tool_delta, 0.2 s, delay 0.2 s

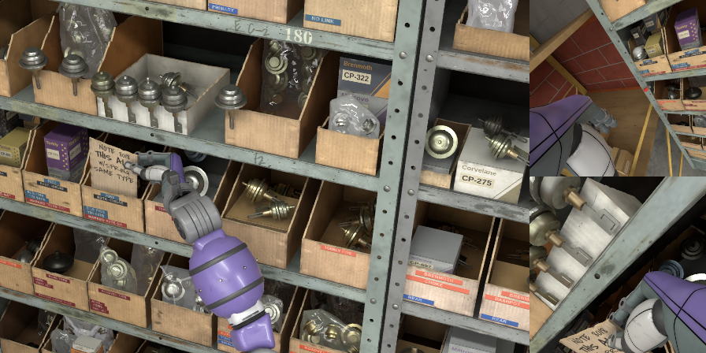R -227 860 1454, -90 9 42, 41 -10 91, 0, tips 14 40 124, 24 51 126, 4 54 125, -10 43 56. L -570 849 1223, 0 100 0, 41 0 -91, 96, tips 15 12 123, 21 -106 124, 4 -106 125, -13 -107 122. Camera 1028, 2 52 85, 100 -3 0

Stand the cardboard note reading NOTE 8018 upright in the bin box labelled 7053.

R477508517501483503500t503532484i494481491m501486492r500500500 L500500500
